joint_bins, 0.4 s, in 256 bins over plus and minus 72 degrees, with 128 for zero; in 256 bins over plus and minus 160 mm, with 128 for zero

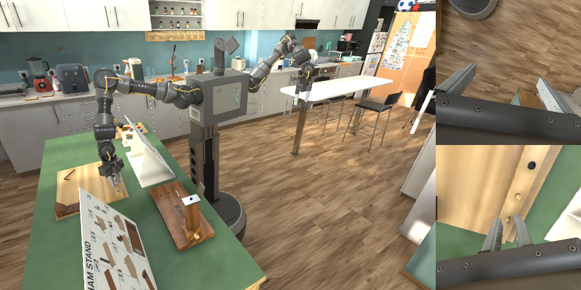R joints 41 118 -99 106 -33 7 54, 82 -693 916, 0 0 -100, -44 90 0, 22. L joints -4 129 12 129 -67 33 142, 344 454 1190, 0 0 -100, 0 100 0, 110. Torso joints 794. Base. Camera 1117 -860 1638, -68 55 -48, 62 78 1

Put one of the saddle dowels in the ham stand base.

128 127 127 127 129 128 128 52 128 128 128 128 128 128 128 255 128 128 128 128
